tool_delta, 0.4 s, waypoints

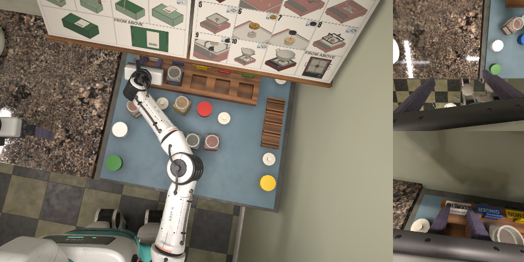R -154 1083 446, 12 71 70, 99 0 -17, 43. L -500 879 120, 0 100 0, 100 0 -2, 128. Base. Camera 1158, 1 99 15, 100 -1 0

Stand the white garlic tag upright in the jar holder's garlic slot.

R499500501500499500512 L500500500 B500500500
